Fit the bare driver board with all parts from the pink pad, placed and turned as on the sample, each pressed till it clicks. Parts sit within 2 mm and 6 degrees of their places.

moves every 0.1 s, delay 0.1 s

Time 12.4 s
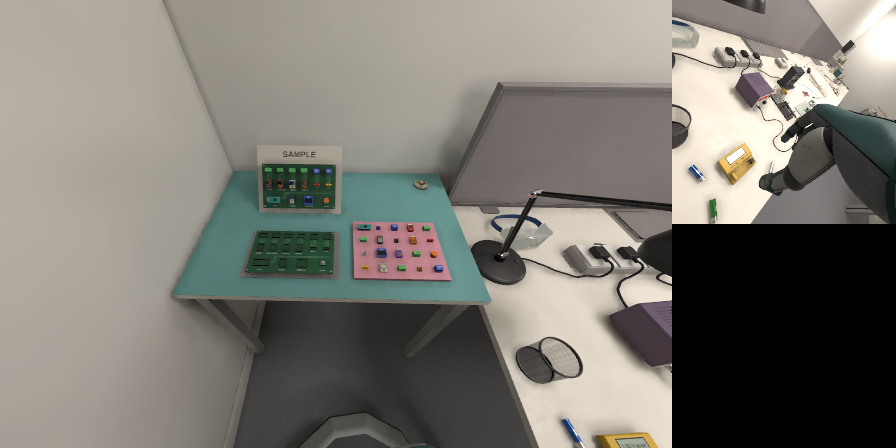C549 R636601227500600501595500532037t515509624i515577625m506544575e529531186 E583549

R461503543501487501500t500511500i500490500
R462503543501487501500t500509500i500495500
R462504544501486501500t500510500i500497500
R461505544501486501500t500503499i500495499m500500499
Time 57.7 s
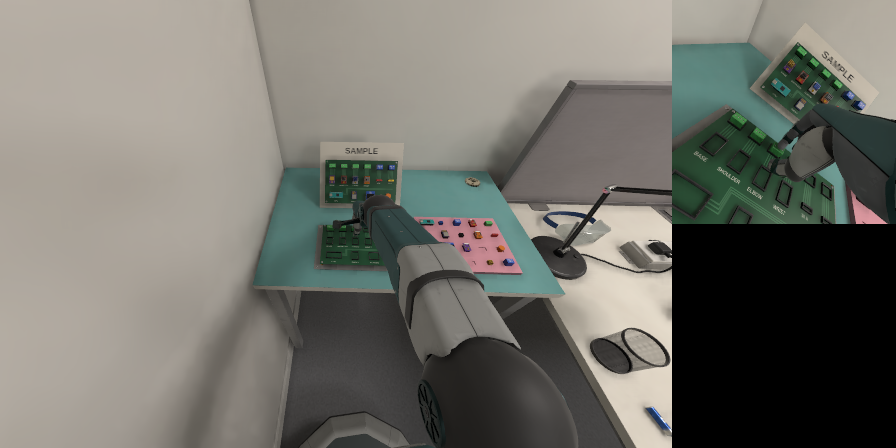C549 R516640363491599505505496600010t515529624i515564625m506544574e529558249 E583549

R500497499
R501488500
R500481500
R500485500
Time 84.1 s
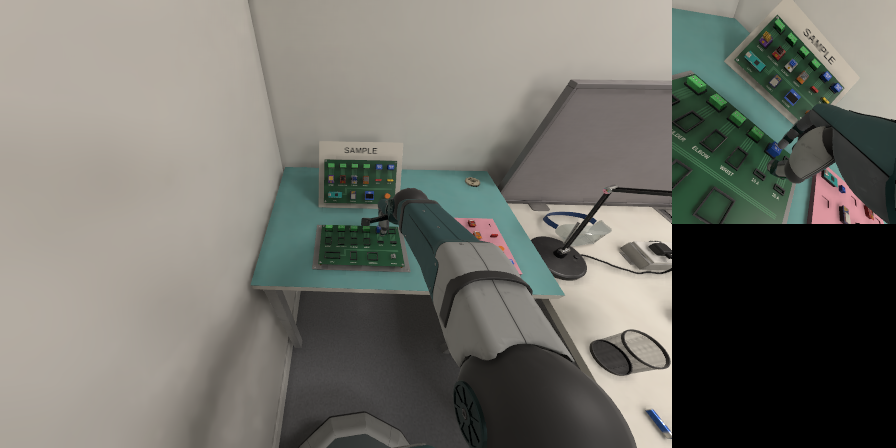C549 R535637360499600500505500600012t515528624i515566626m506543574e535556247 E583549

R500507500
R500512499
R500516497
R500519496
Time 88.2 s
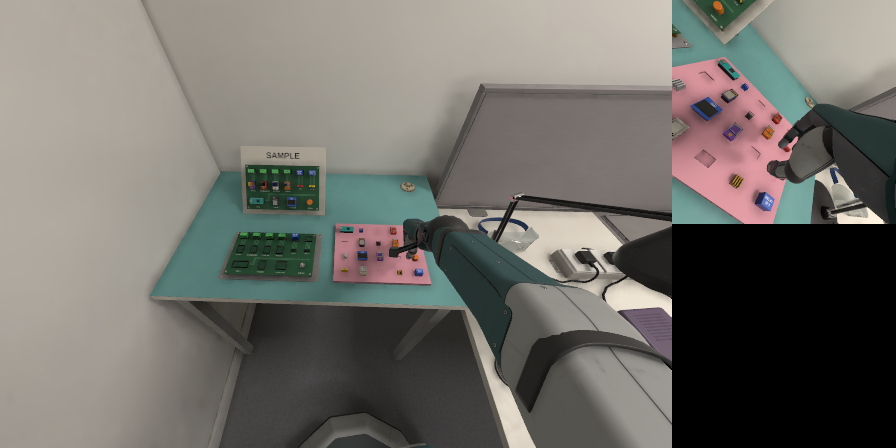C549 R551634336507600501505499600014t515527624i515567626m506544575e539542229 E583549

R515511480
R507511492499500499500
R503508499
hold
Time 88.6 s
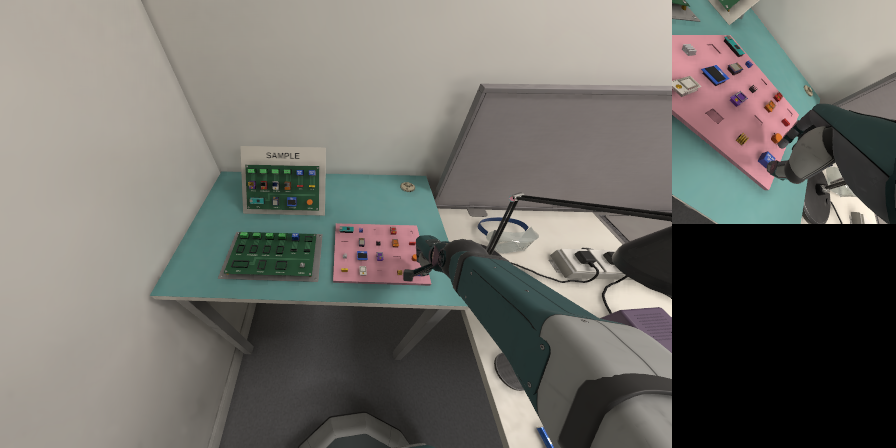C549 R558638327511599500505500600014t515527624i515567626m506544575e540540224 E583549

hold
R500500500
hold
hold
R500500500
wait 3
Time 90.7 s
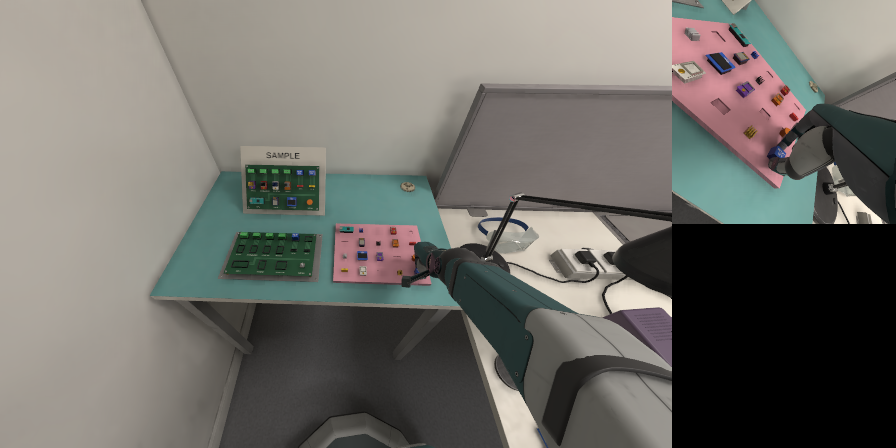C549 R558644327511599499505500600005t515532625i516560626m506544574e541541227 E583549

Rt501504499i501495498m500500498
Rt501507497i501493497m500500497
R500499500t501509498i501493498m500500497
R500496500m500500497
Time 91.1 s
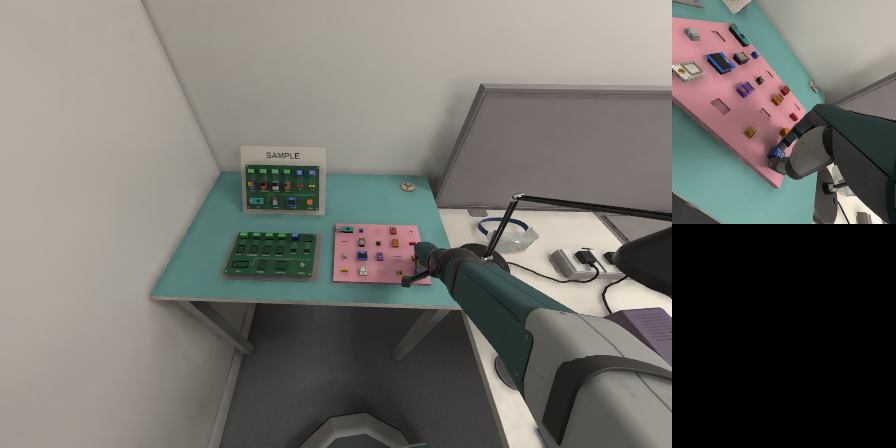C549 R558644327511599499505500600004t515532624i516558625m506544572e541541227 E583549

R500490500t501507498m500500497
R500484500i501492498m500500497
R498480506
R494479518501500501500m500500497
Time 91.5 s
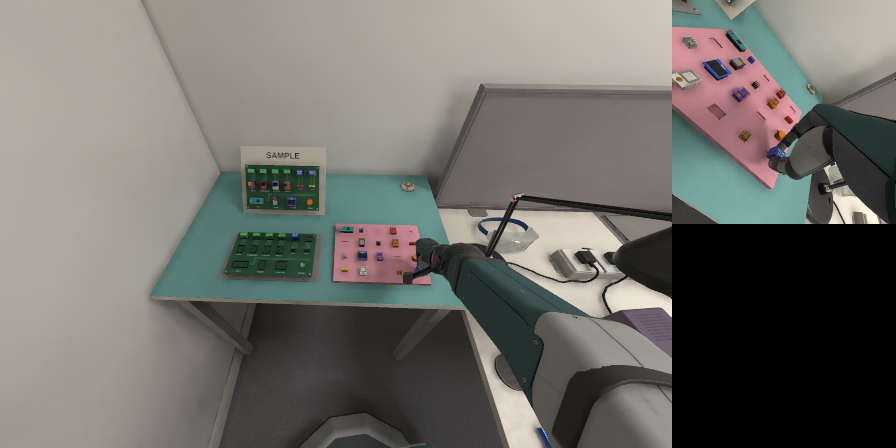C549 R558639327511599500505500600004t515533624i516558626m506544569e540540225 E583549

R491484531501501502500
R489492540501500503500i501493498m500500497
R488498545501500502500
R487500545501500502500
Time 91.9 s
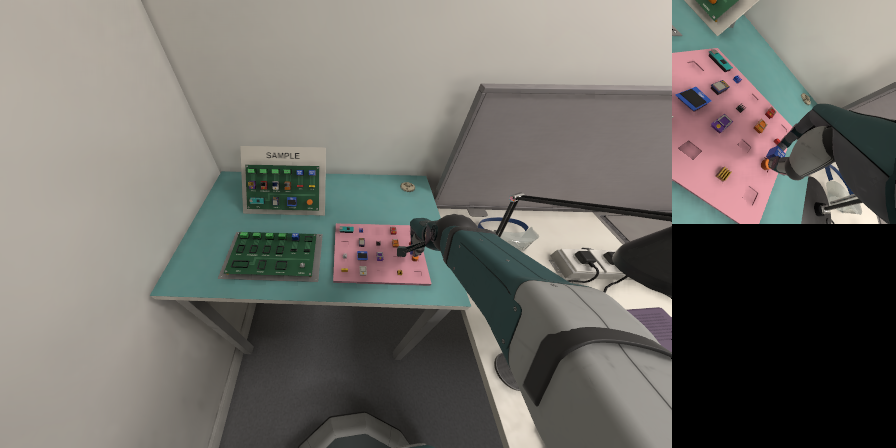C549 R554634341508600500505499600004t515532624i516558626m506544566e540543231 E583549

R486500545502500503500
R486500545
R488500537502500502500
R493500523
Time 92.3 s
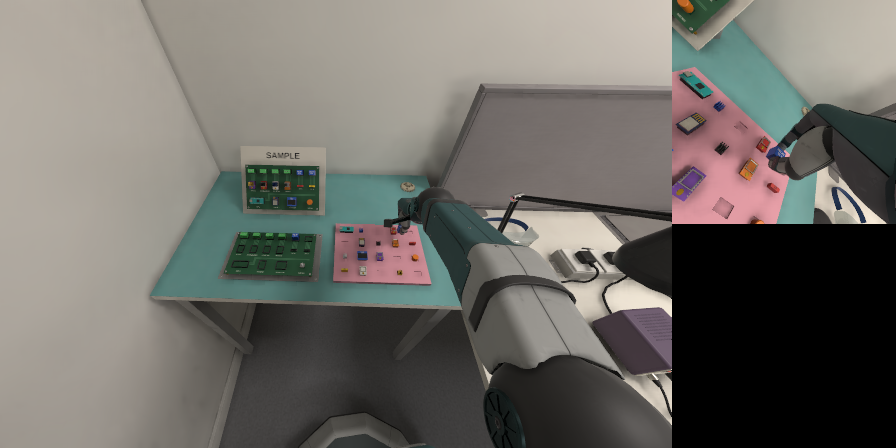C549 R549634360505600501505498600004t515532624i516558626m506544565e539554245 E583549

R497499510
hold
hold
hold
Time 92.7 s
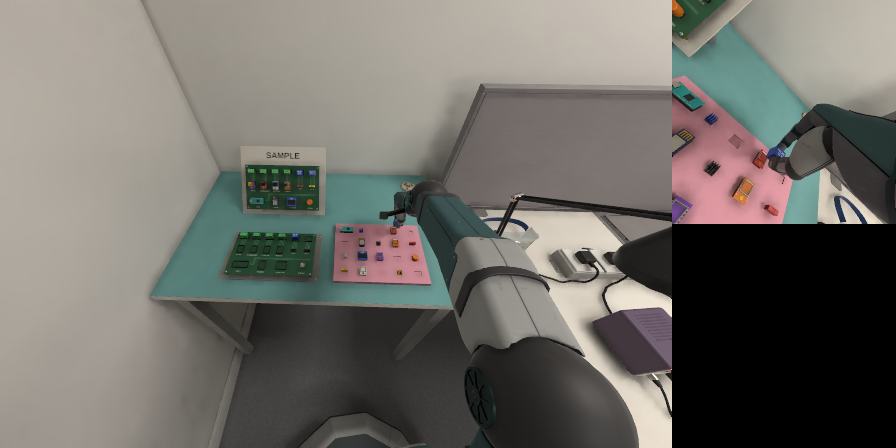C549 R548634364504600502505497600004t515532624i516558626m506544565e539558249 E583549

hold
R500500500 B494500500
B483500500
B470500500
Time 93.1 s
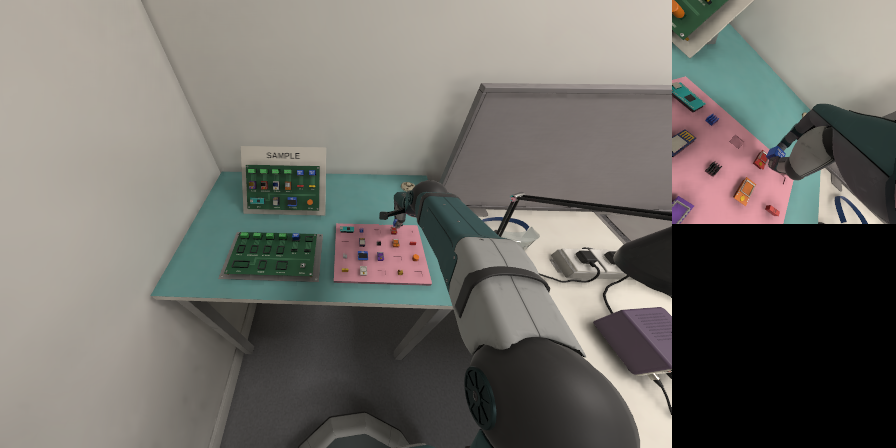C549 R547634364504600503505497600004t515532624i516558626m506544565e539558249 E583549

B458500500
B449500500
B441500500
B436500500
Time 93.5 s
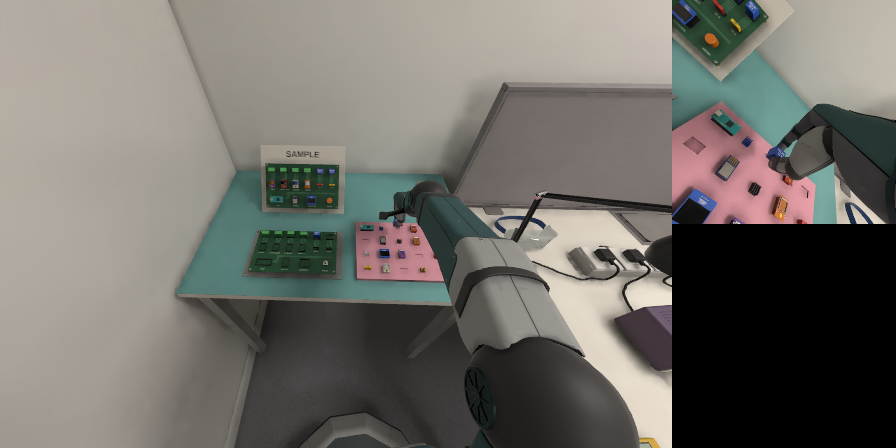C549 R547634364504600503505497600004t515532624i516558626m506544565e542558249 E583549

B433500499
B434500499
B438500500
B442500500
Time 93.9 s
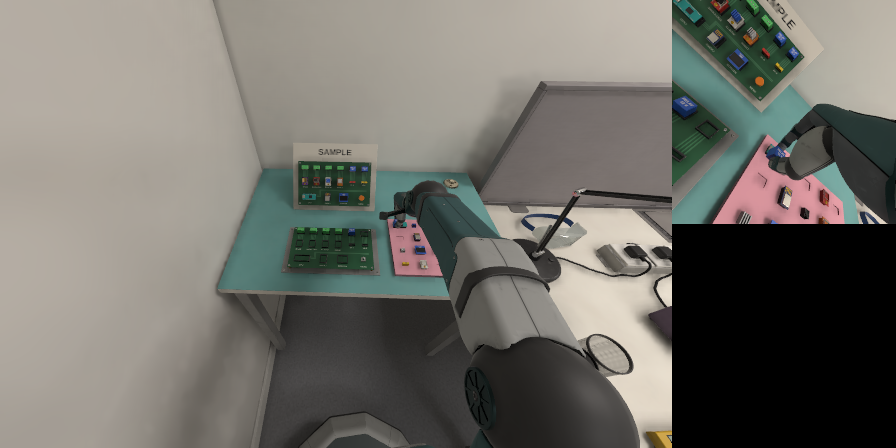C549 R548634364504600503505497600004t515532624i516558626m506544565e543558249 E583549

B450500500
B460500500
B473500500
B485500500
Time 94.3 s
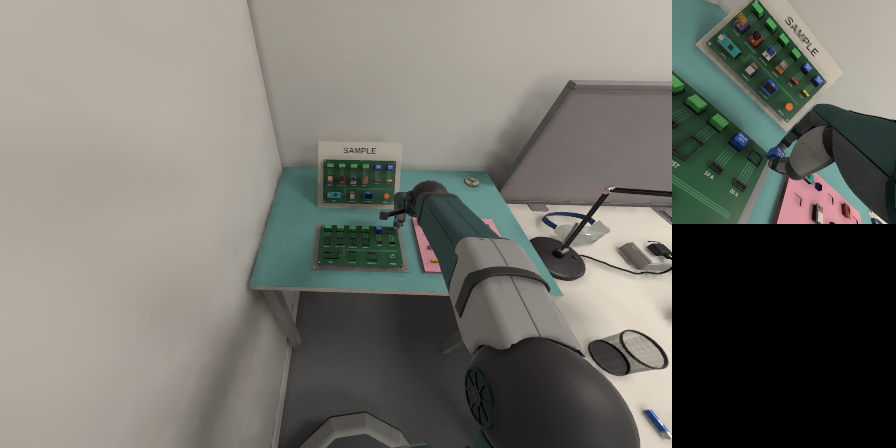C549 R548634364504600503505497600004t515532624i516558626m506544565e541558249 E583549

hold
hold
hold
hold
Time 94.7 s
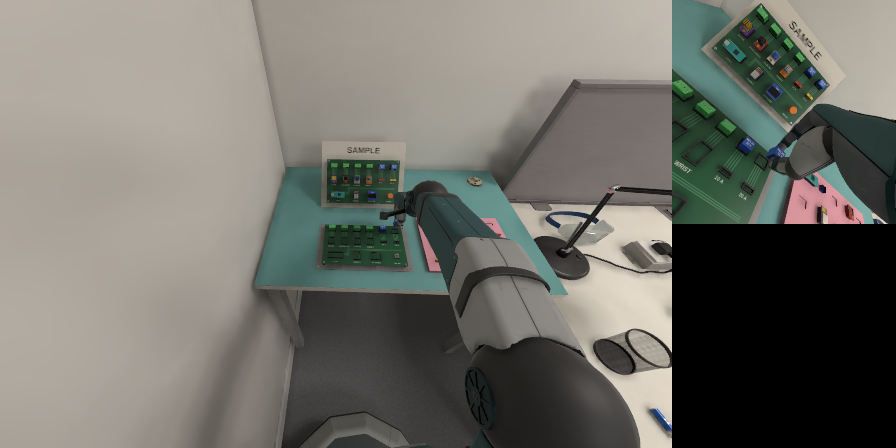C549 R548634364504600503505497600004t515532624i516558626m506544565e539558249 E583549

R500503499
R500507499500499499500
R500510500
R500511500
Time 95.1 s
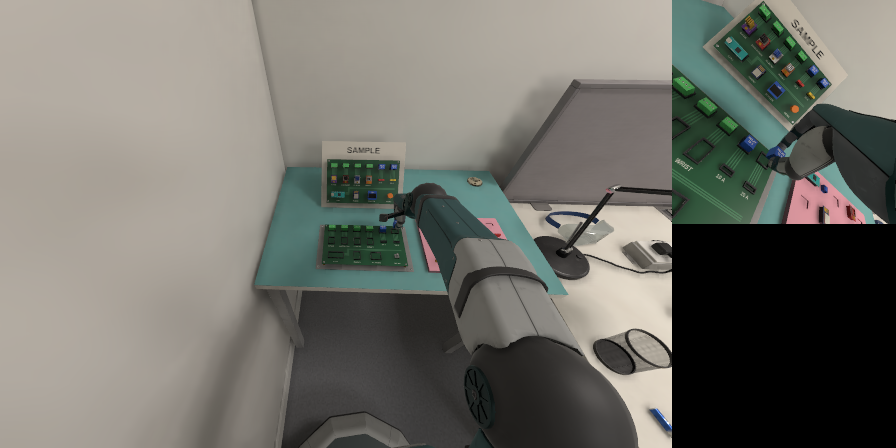C549 R548636364505600503504497600004t515532624i516558626m506544565e539558249 E583549

R500507500
R500503499
R500501499
hold
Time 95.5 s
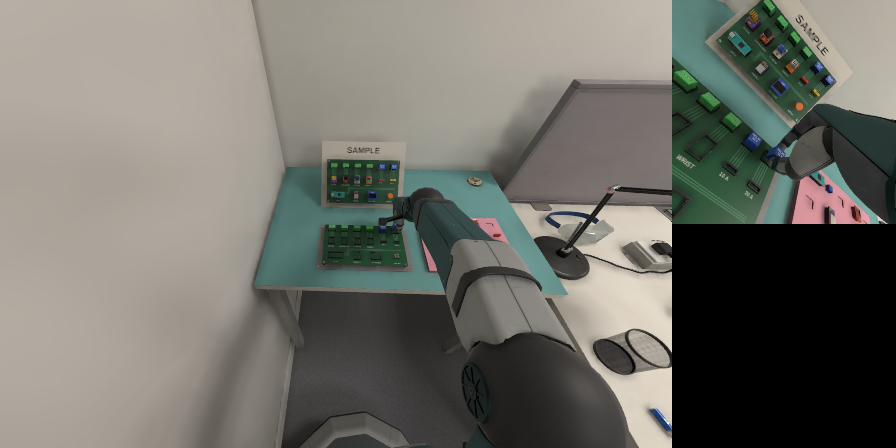C549 R548639364505600503504497600004t515532624i516558626m506544565e539559250 E583549

hold
R500503500
R500507500501500500500
R500507500
R500504500
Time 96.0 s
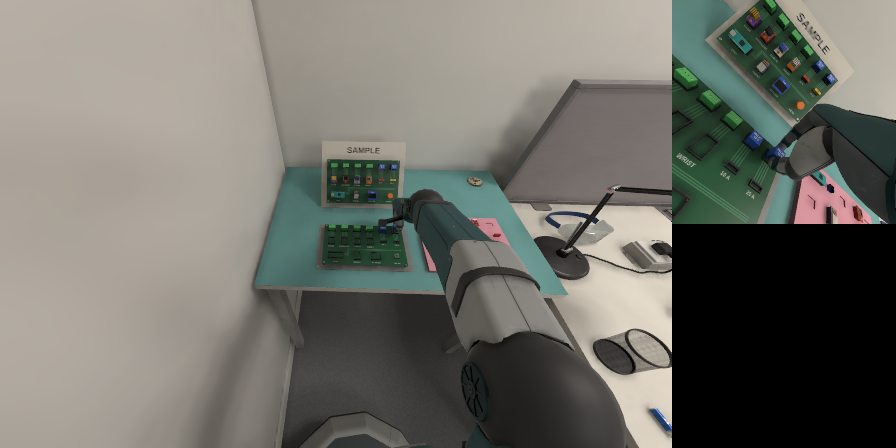C549 R548640364505600503504497600004t515532624i516558626m506544565e539560250 E583549

hold
hold
hold
Rt500503500i501496499
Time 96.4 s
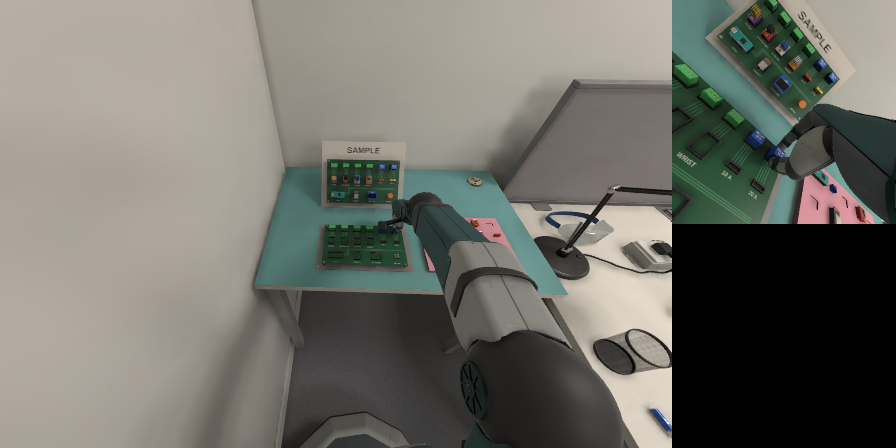C549 R548641364505600504504496600004t515532624i516558626m506544565e539560250 E583549

R500501500t500499500i500499500
Rt500498500i500502500
Rt500496500i499504500
Rt500494500i499509499m500500502
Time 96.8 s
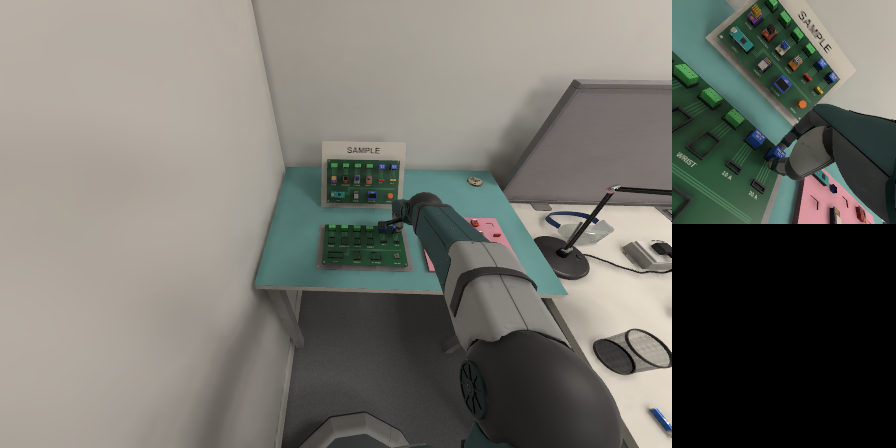C549 R548641364505600504504496600006t515531624i516559626m506544565e539560250 E583549

Rt500496500i499507499m500498504
Rt501500500i500504500m500498504
Rt500502500m500498504
R501495499i500499500m500500502
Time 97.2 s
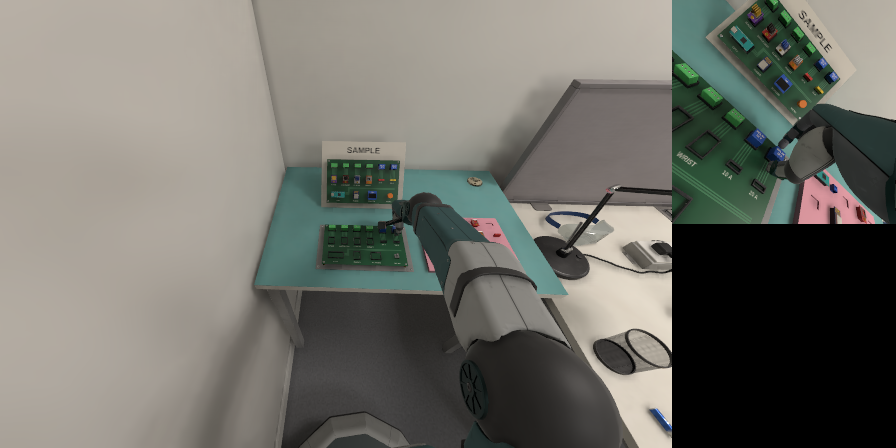C549 R548641364505600504504496600013t515526624i515567625m506542569e539560251 E583549

R501488499m500500502
R500485495499500500500m500500502
R499490487497500500500m500500502
R499496485496500501500m500501502
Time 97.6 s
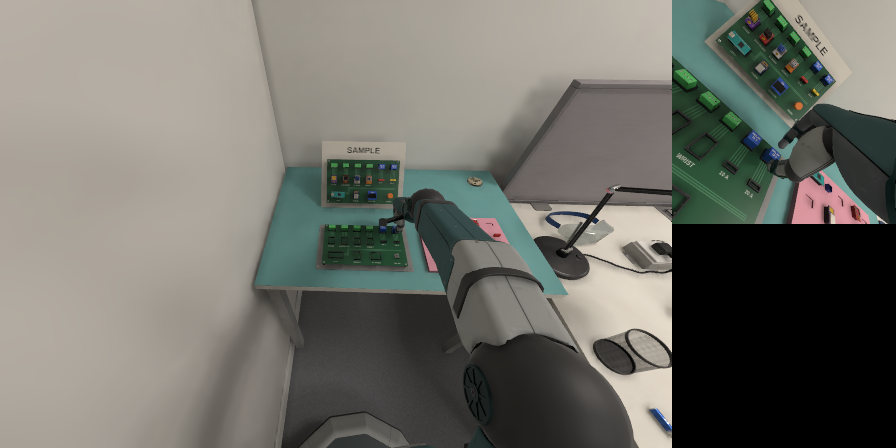C549 R548638363505600503504497600011t515528624i515566626m506542571e539558249 E583549

hold
hold
R500501500500500500500m500501501
hold
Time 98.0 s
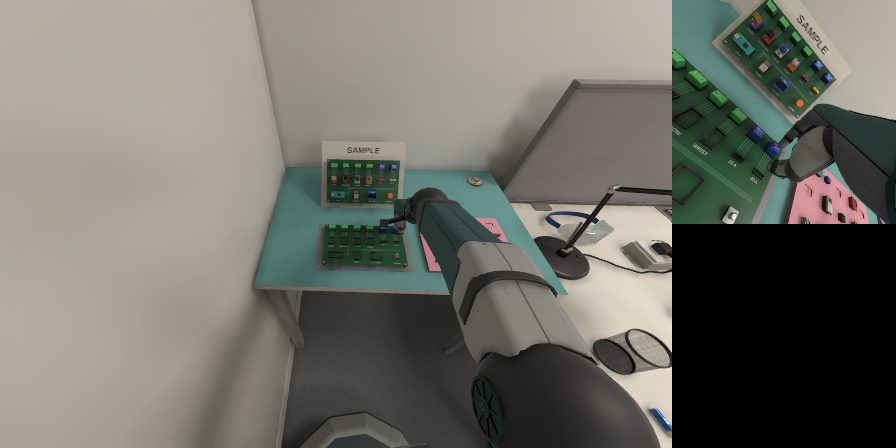C549 R548637359504600500505500600011t515528624i515566625m506542573e539556247 E583549

hold
hold
R500503499
R499506499
R499511498
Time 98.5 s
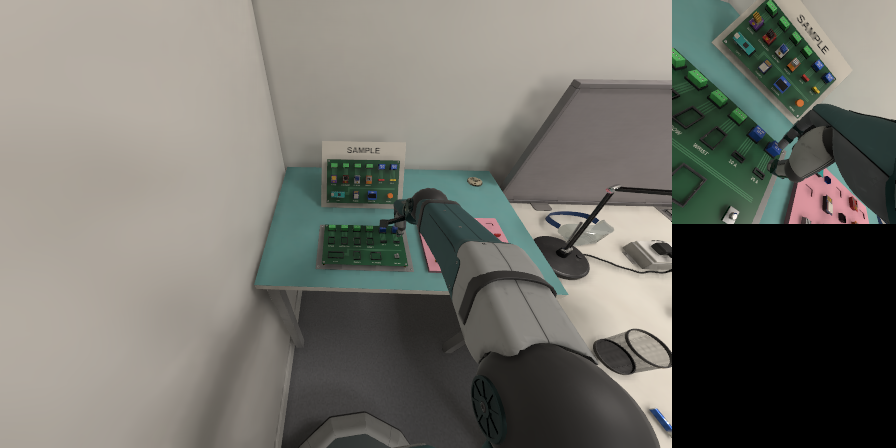C549 R548637359504600500505500600012t515528624i515566625m507543574e539556247 E583549

R499516497
R500519497
R500520497
R500521497i500501501
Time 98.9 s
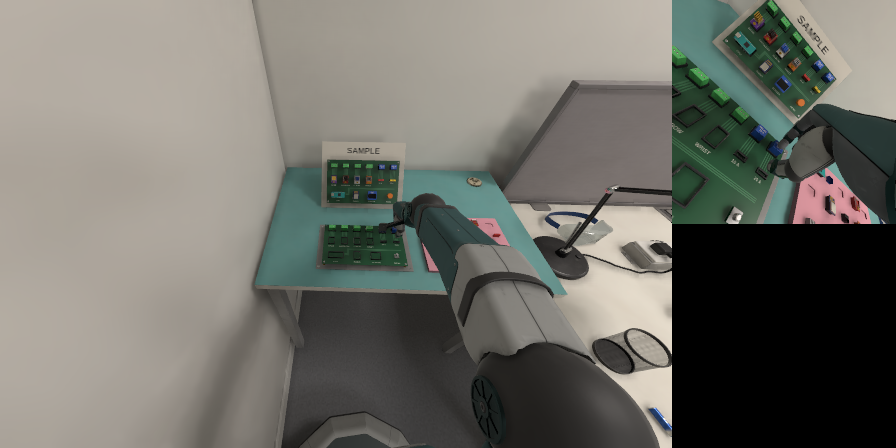C549 R547639360505600503505497600011t515528624i515565625m507543574e539556248 E583549

R500519497
R500509498
R500498500
R500490501
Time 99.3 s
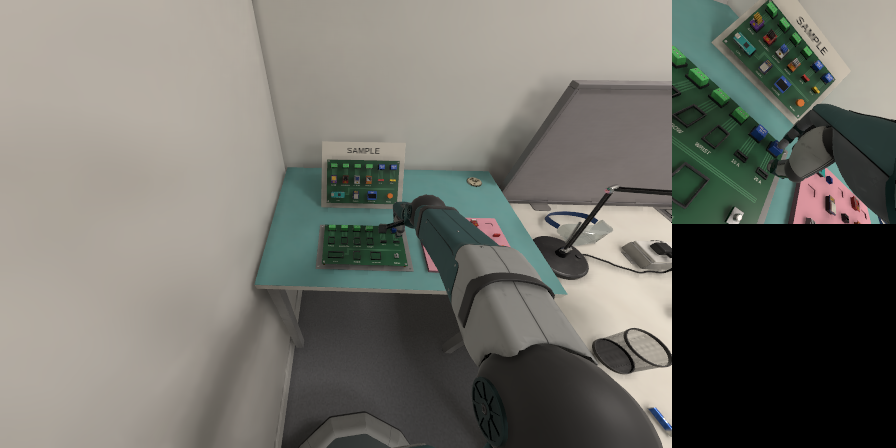C549 R547639360504600503505497600012t515528624i515566625m507543574e539556247 E583549

R500484500
R500487499
hold
hold
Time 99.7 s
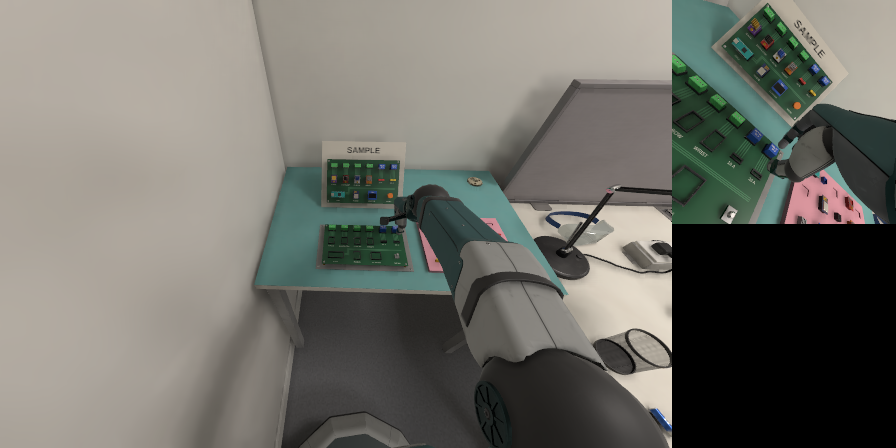C549 R547634359504600500504500600012t515528624i515566626m507543574e539555246 E583549

hold
hold
B506500500
B517500500
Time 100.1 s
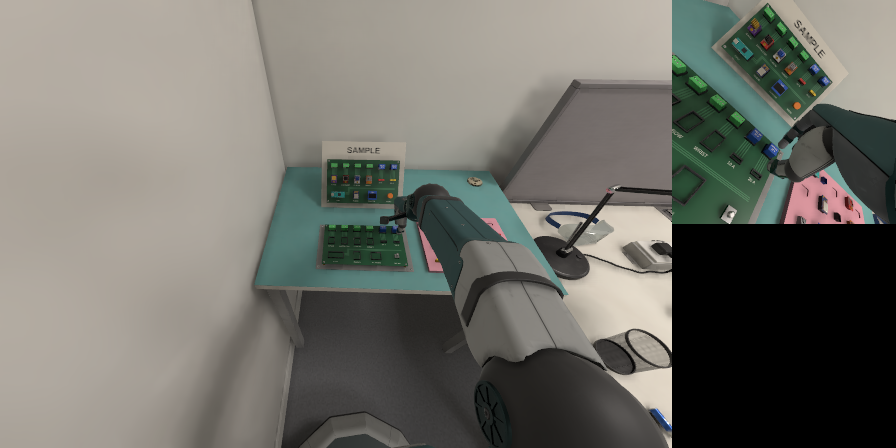C549 R547634359504600500504500600012t515528624i515566626m507543574e539555246 E583549

R502500500 B530500500
B542500500
B551500500
B558500500
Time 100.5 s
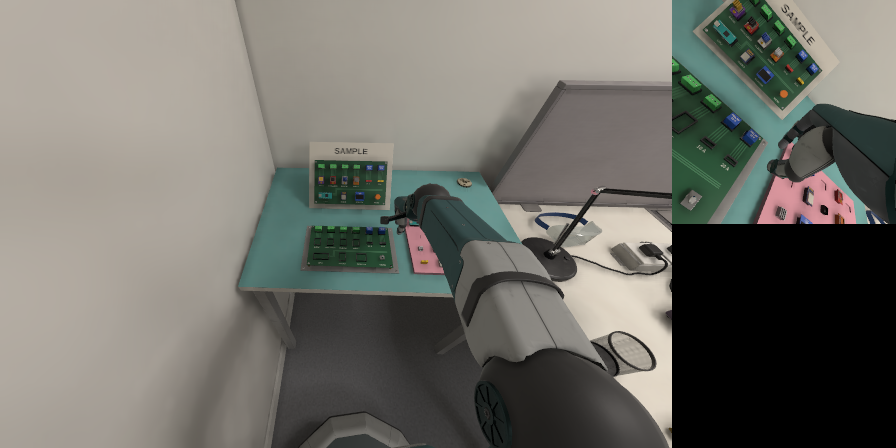C549 R548634359505600500505500600012t515528624i515566626m507543574e537555246 E583549

B564500500
B567500501
B566500500
B563500500
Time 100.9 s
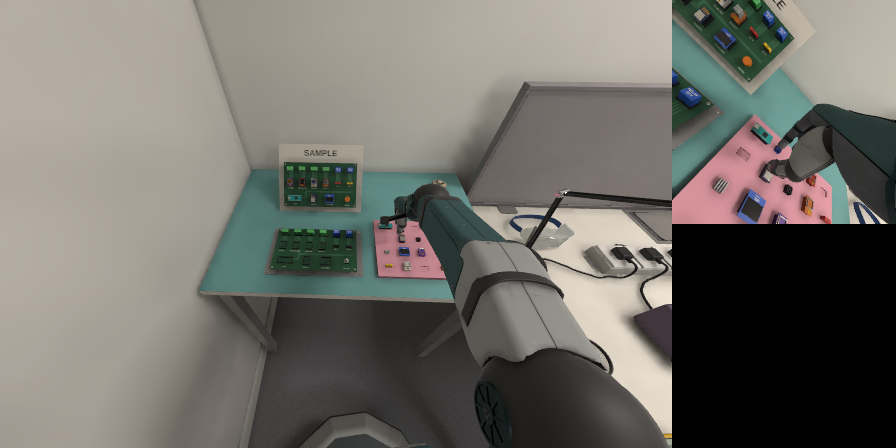C549 R547634359504600500504500600012t515528624i515566626m507543574e535555246 E583549

B558500500
B550500500
B540500500
B529500500
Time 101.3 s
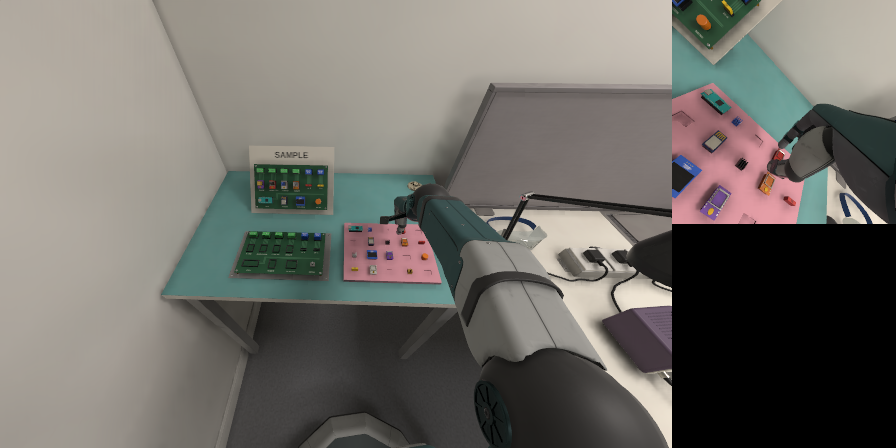C549 R547634359504600500504500600012t515528624i515566626m507543574e536555246 E583549

B517500500
hold
hold
hold
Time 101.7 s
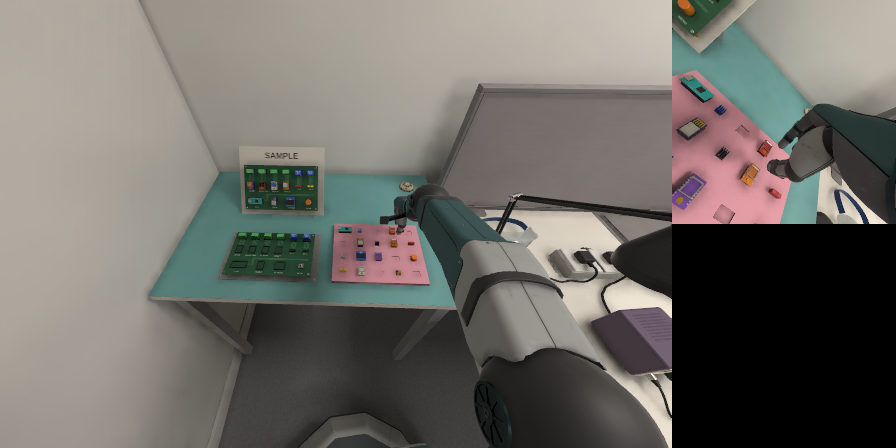C549 R547634359504600500504500600012t515528624i515566626m507543574e539555246 E583549

hold
R490500486500500501500t500496500i500503500
R479500472501500502500t500493500i500506500
R474498465501500503500
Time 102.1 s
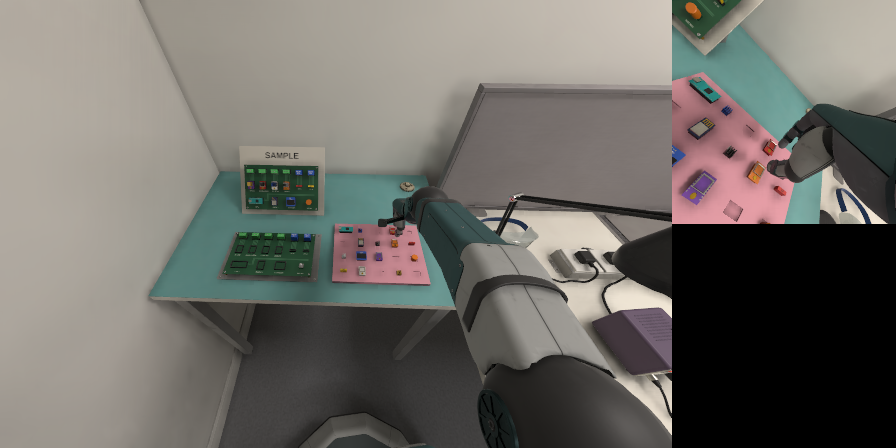C549 R544634355503600500504500600015t515526624i515568626m507543574e538554244 E583549

R475500467501500503500
R477507471500500503500
R480513475500500503500
R488514485
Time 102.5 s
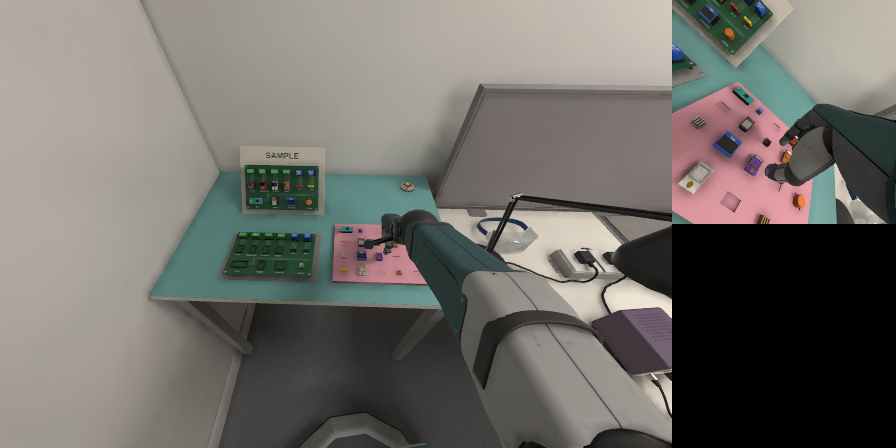C549 R534636343499600502505498600021t515521624i515572626m507543574e535545234 E583549

R495511495
R498507500
R499504500
hold
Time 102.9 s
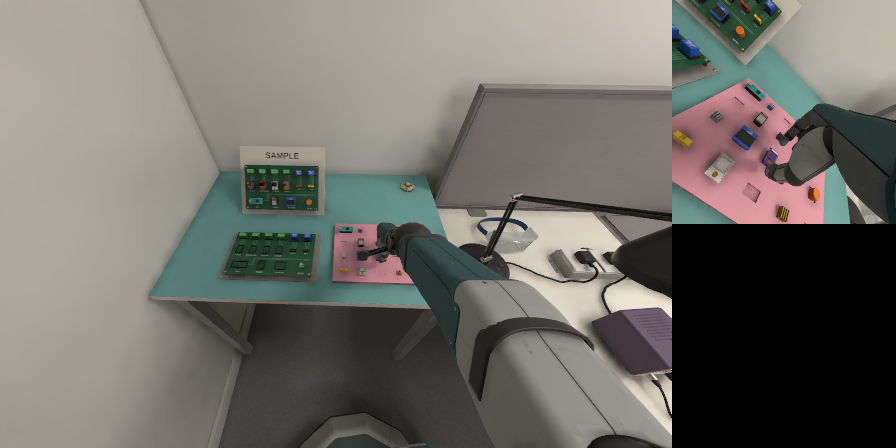C549 R532640340498600502505498600022t515521624i515572626m507543574e534545233 E583549

hold
hold
R500508500
R501514501
R501513501
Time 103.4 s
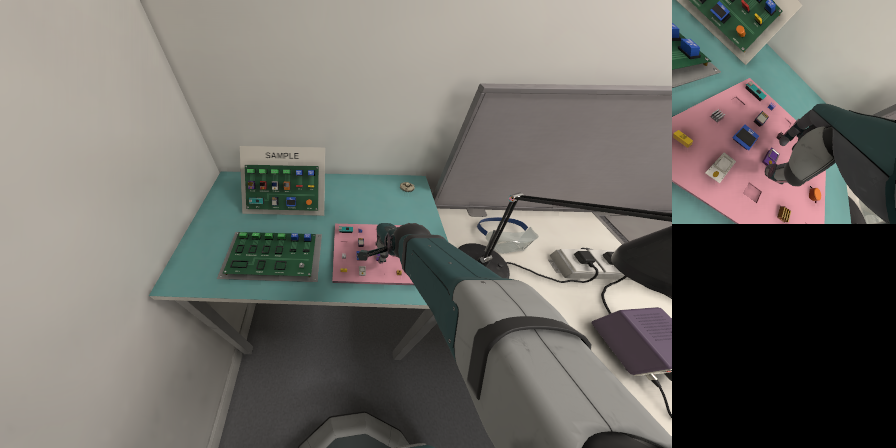C549 R532641340498600502505498600022t515521624i515572626m507543574e534545234 E583549

R500507500
hold
hold
hold
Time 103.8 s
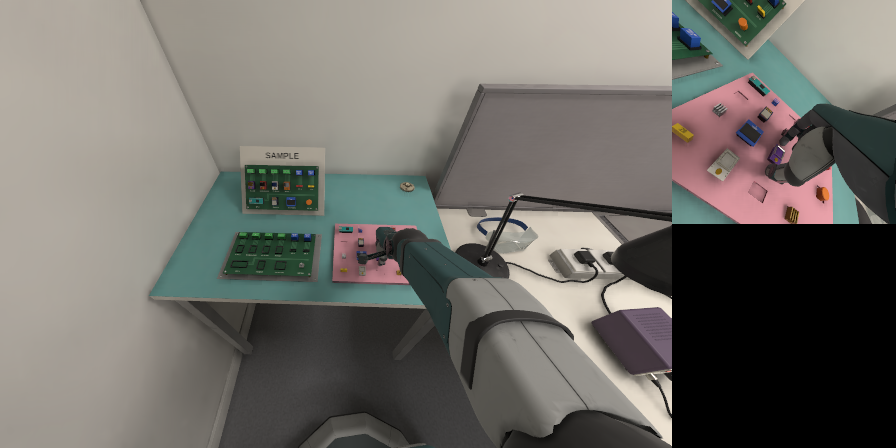C549 R532644341498600502505498600021t515522624i515572626m507543574e534546235 E583549

Rt501505500i500493500
hold
Rt501505500i500493499
Rt500505500i500493499
Ri500494500
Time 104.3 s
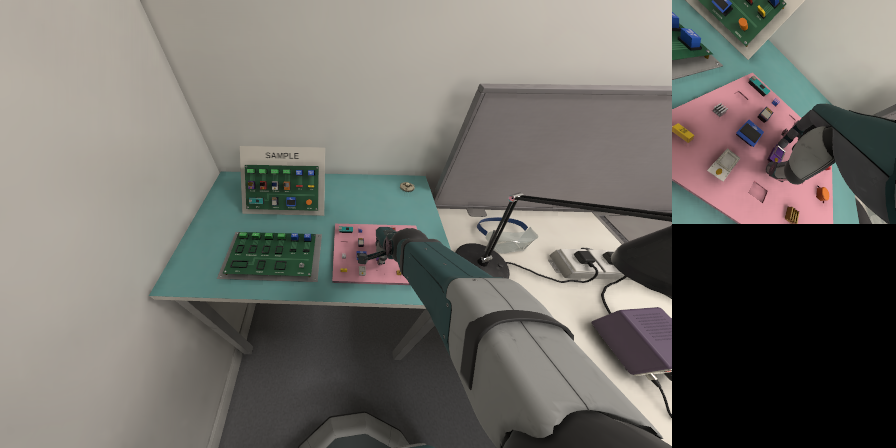C549 R532644341498600502505498600015t515525624i515566626m507543574e534546235 E583549

Rt500502499i500498499
Rt501506498i501494498m500500498
Rm500500497
R501500500t501508499m500500497
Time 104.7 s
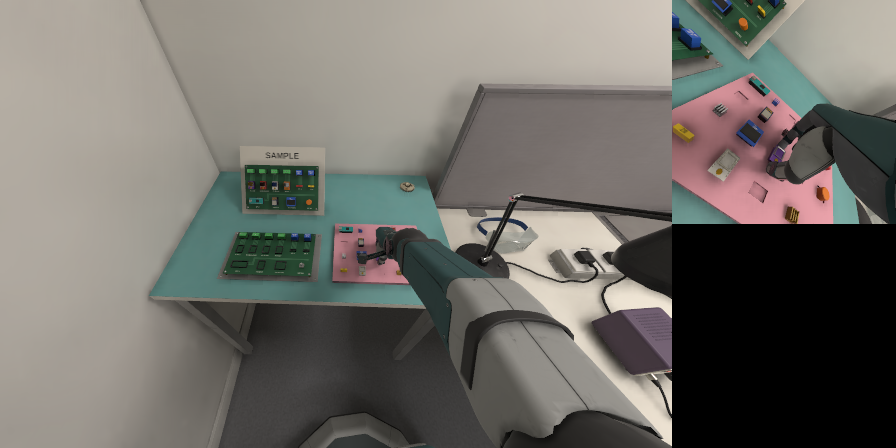C549 R532644341498600502505499600014t515525624i515564625m507543574e534546235 E583549

R501497500m500500497
R500490500m500500497
R500482500i501495499m500500497
R494478502501500501500m500500497
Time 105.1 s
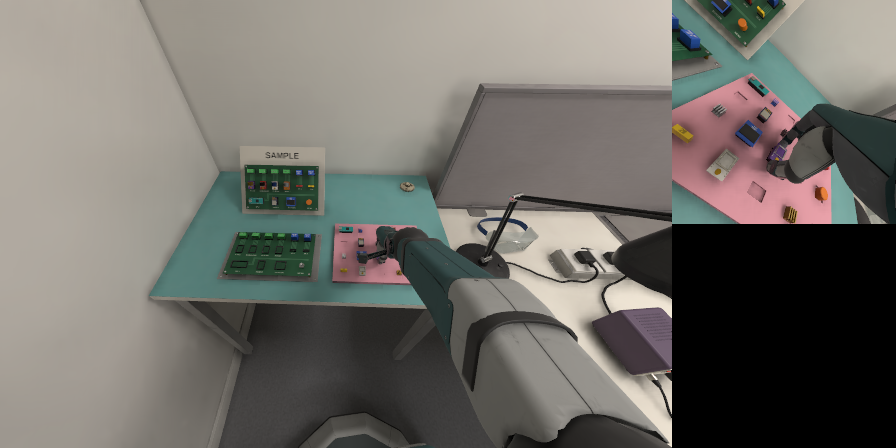C549 R532643340498600502505499600012t515527624i515563625m507543570e534546234 E583549

R483478507501501503500
R471483512501500504500m500500497
R462492515501499505500
R457498517501499505500
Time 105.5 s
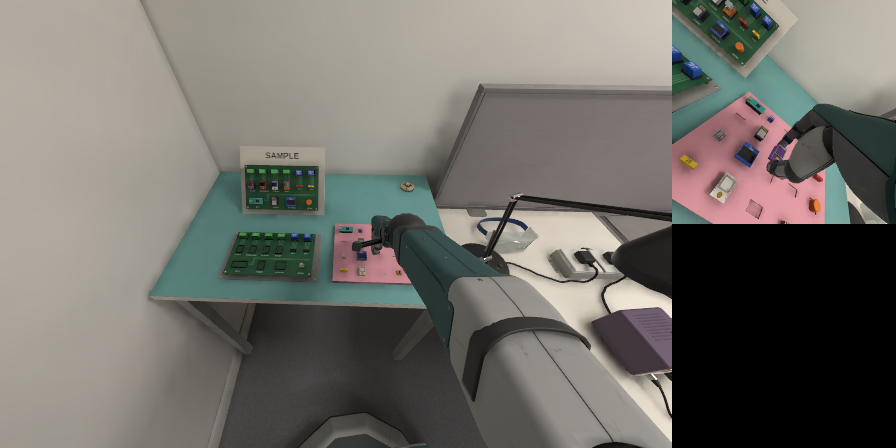C549 R526634343495600503505497600012t515527624i516563625m507544566e532545233 E583549

R455500517501499505500
R455500517501499505500
R455501517501499506500
R463500514
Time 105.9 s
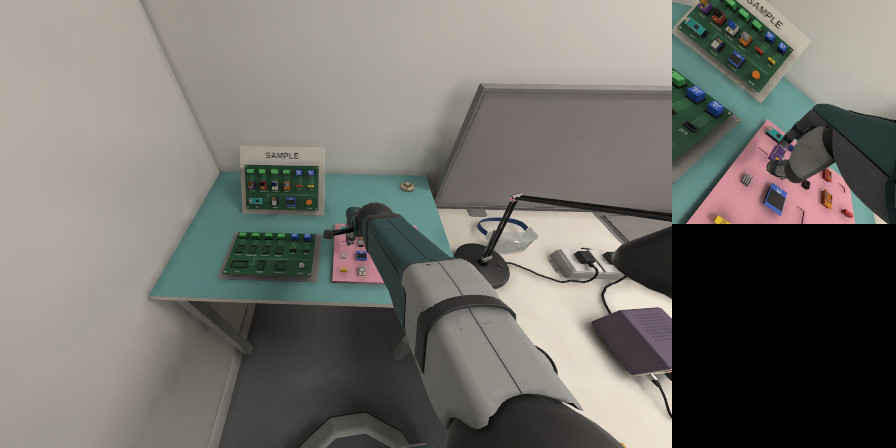C549 R507634351488599504504497600011t515527624i516563625m507543565e526549239 E583549

R476500509501499502500
R489499504501499501500
R496500501
hold
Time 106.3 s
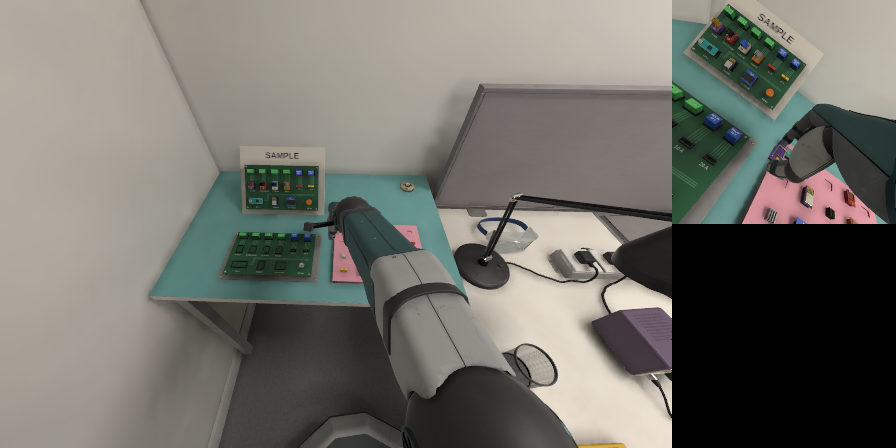C549 R497634355484599504502496600011t515527624i516563625m507543565e523553243 E583549

hold
hold
B497500500
B489500500
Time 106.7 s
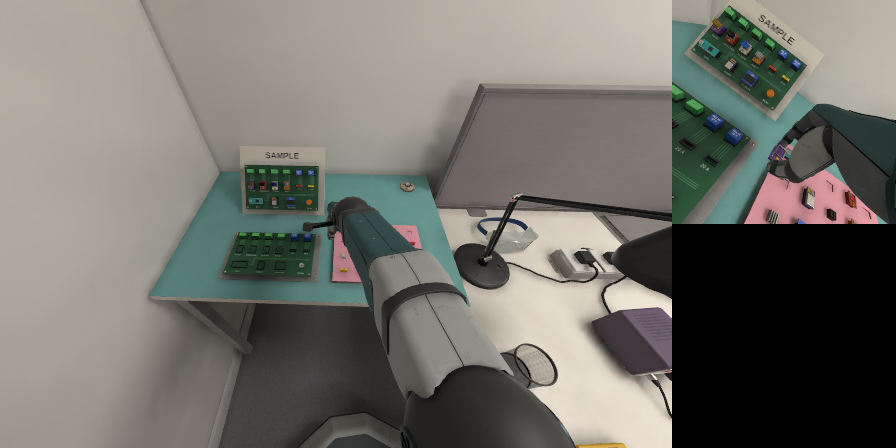C549 R496634355484599504502496600011t515527624i516563625m507543565e523553243 E583549

B476500500
B464500501
B453500501
B444500501
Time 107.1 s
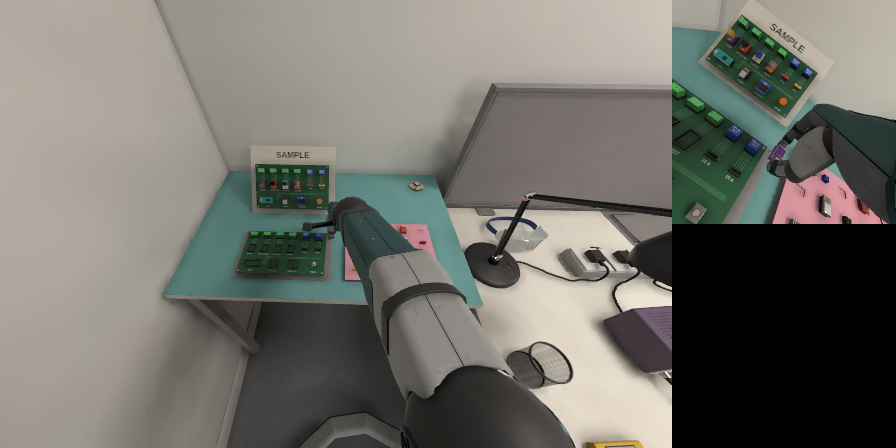C549 R496634355484599504502496600011t515527624i516563625m507543565e525553243 E583549

B438500500
B435500501
B434500501
B436500501
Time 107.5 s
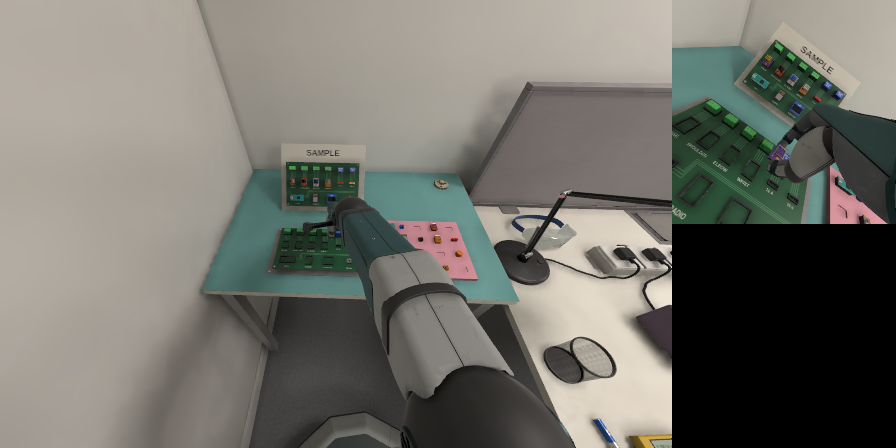C549 R496634355484599504502496600011t515527624i516563625m507543565e526553243 E583549

B440500500
B447500500
B457500500
B468500501
